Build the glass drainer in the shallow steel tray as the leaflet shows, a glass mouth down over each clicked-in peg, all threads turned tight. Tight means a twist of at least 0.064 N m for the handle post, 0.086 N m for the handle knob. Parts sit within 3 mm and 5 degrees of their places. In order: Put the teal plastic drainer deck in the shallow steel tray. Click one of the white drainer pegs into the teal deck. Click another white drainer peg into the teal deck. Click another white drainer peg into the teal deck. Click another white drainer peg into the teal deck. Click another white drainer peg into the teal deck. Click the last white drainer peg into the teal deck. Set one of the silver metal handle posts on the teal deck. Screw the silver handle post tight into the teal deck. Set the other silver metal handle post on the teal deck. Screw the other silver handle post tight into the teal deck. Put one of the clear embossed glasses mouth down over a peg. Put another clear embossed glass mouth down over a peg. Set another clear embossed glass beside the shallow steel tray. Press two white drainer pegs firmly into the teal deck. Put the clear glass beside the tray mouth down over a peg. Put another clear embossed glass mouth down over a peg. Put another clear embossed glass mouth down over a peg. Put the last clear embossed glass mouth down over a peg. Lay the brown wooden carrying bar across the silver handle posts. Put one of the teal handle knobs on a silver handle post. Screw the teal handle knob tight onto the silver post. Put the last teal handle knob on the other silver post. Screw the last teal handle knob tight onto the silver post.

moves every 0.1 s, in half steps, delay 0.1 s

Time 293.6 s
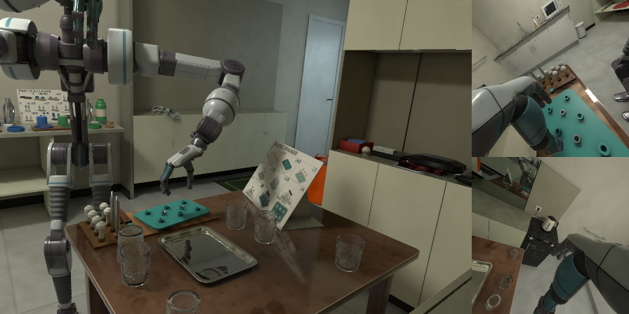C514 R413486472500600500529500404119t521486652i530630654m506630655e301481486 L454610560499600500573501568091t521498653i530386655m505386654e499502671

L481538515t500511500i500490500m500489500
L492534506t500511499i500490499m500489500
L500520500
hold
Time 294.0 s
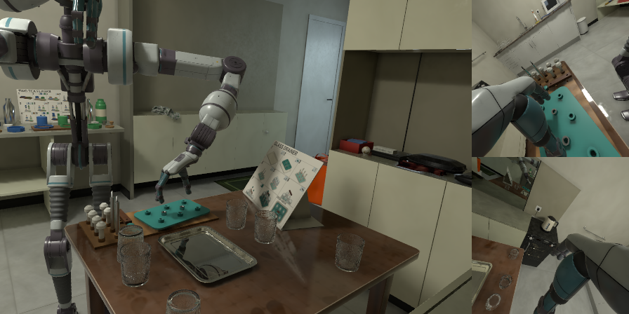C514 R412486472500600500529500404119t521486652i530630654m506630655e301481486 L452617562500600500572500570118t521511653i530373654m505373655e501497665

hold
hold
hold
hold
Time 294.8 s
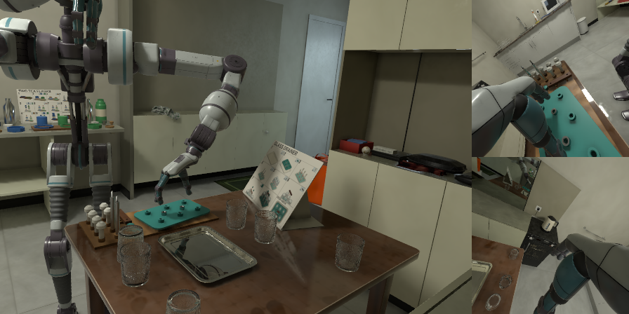C514 R412486472500600500529500404119t521486652i530630654m506630655e301481486 L451617562500600500572500569119t521512652i530373654m505372654e502497664

hold
L501516502498500501500
L501532502497500502500
L500542500497500502500
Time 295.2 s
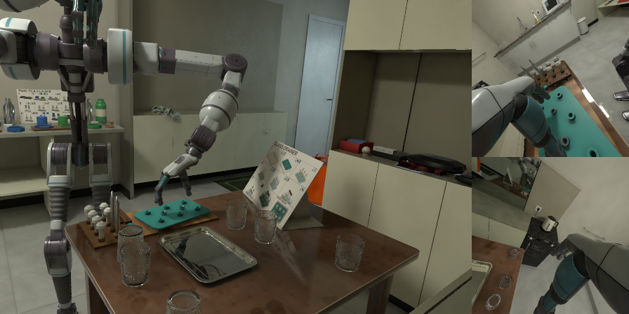C514 R412486473500600500529500404119t521486652i530630654m506630655e301481486 L451620562499600499572501569119t521512652i530373654m505372654e503494659

L500542500
L500534500498500501500
L500526500
L498516501
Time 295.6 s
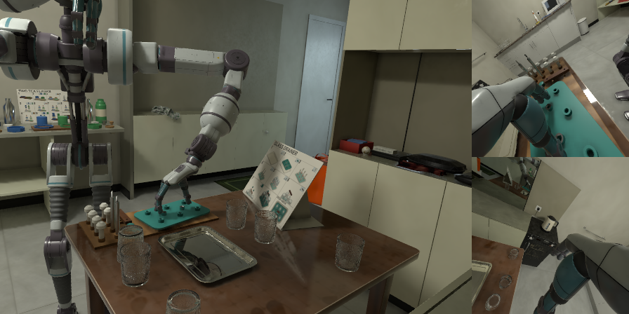C514 R412486472500600500529500404119t521486652i530630654m506630655e301481486 L452627562498600498572503570119t521512652i530373654m505372654e504492650

hold
hold
hold
hold
L502502499e502494492
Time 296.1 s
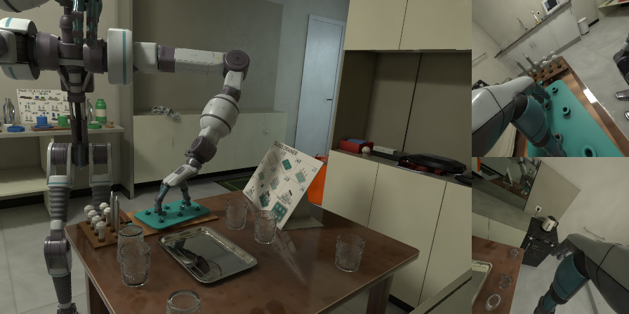C514 R412486472500600500529500404119t521486652i530630654m506630655e301481486 L452628562498600498572503570119t521512652i530373654m505372654e505492649

L502506499503502501500e502496482
L502508499e502496482
L500508500500500500500e501498487
L500506500
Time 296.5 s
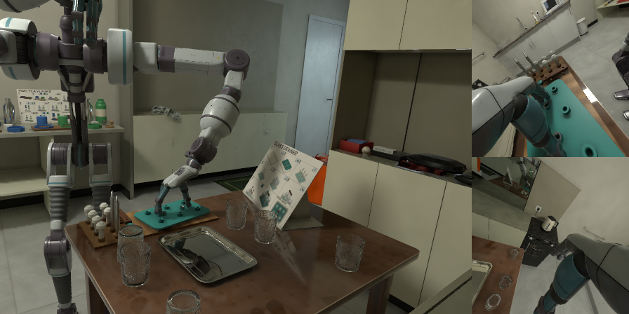C514 R412486472500600500529500404119t521486652i530630654m506630655e301480486 L452629562498600499572502569119t521512652i530373654m505372654e505491646

L498506501
L500500500
Lt501499500
L500500500
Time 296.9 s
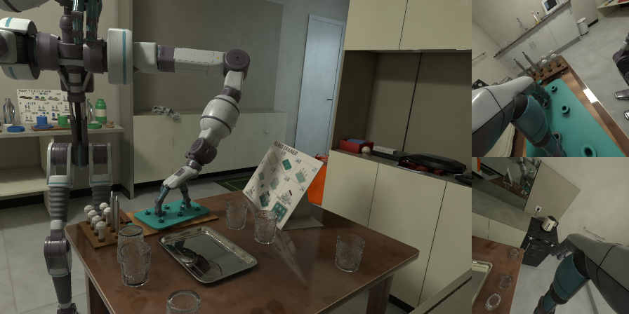C514 R412486472500600500529500404119t521486652i530630654m506630655e301481486 L452630562498600498572503569119t521512652i530373654m505372654e505492646

hold
hold
Lm501500500
Lt500494501i500503500m501502500
Lt500491501i500506500m500505500
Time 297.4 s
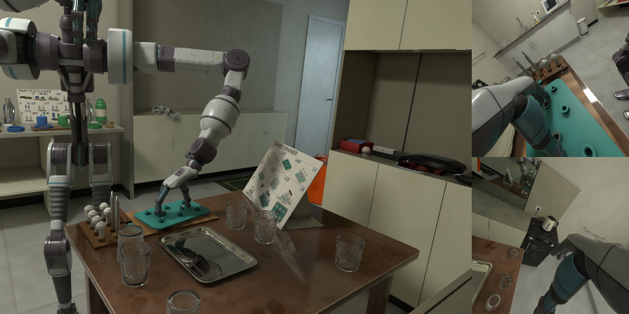C514 R412486472500600500529500404119t521486652i530630654m506630655e301481486 L452630562498600498572502569117t521511652i530374654m506372654e505491646

Lt500489501i500509500m500508500
Lt500489500i500510500m500510500
Lt500487500i500510500m500511500
Lt500497500i499500500m500511500
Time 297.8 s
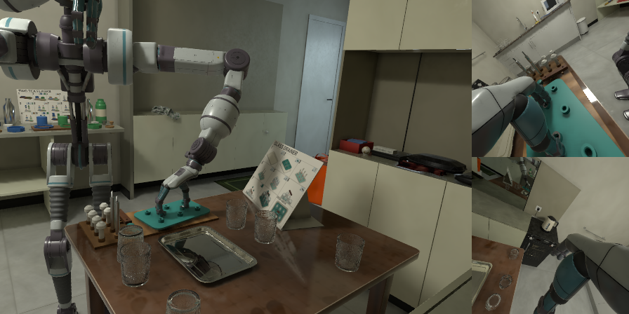C514 R412486472500600500529500404119t521486652i530630654m506630655e301481486 L452630562498600499572502569097t521501653i531384654m506382654e505491645

Lt500494501i499503501m500501500
Lt500487501i499507501m500503500
Lt500478501i499513501m500504500
Lt501476501i499513501m500506500
Lm501508500
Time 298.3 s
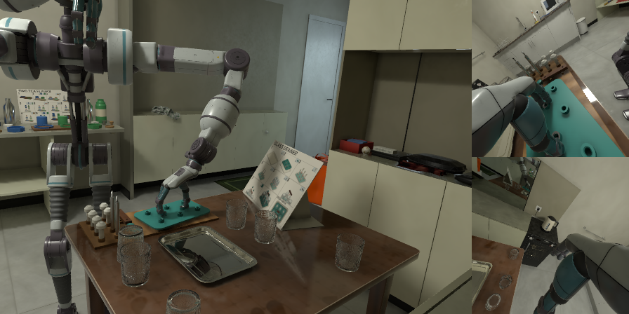C514 R412486472500600500529500404119t521486652i530630654m506630655e301481486 L452630562498600499572502569094t521499653i531388655m505381654e505491645

Lm502509500
hold
hold
L500478500e497500531
L501454502e492506563
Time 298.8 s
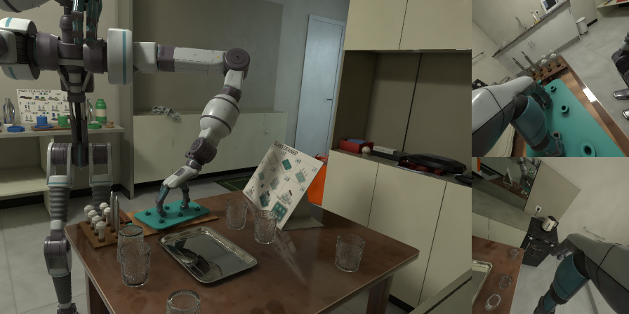C514 R412486472500600500529500404119t521486652i530630654m506630655e301481486 L452628562498600499572502569093t522498653i531388655m505381654e505491647

L501438502e486524597
L501434504e475556616
L501426502e463578624
L501422502e461572606
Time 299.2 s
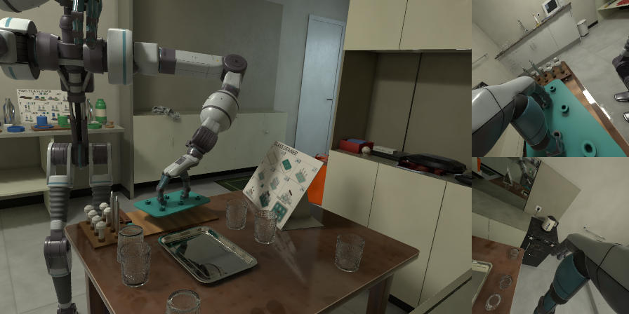C514 R412485473500600500529500404119t521486652i530630654m506630655e301480486 L452614562498600498572503569093t522498653i531388655m505381654e500501670

L500418500e463560578
L501404497e467544566
L499392498
L498390501
